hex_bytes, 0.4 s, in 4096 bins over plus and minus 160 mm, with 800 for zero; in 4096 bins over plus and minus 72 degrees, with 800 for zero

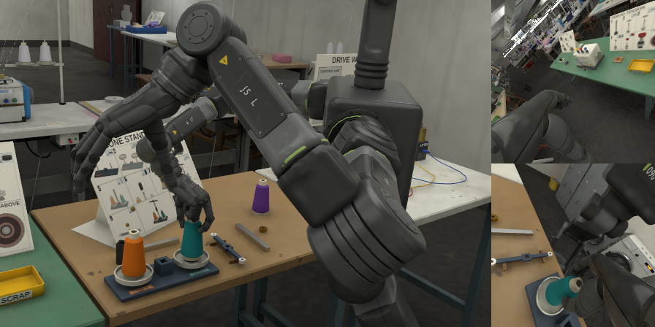R -91 581 1198, 0 100 0, 95 0 -31, 37, tips 15 20 124, 23 71 125, 6 71 125, -10 43 56, -22 42 51. L -142 259 666, 0 100 1, 99 -1 15, 96, tips 15 12 123, 21 -106 124, 4 -106 125, -13 -107 122, -28 -104 102. Base. Camera 711, 2 32 95, 100 -7 0

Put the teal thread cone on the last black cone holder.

7FF7F78477FC803802C5D7E772F83E80686581E7FD86081B800800800800800800800800800800800800000800800800800800800800800800800800800800800800800800800
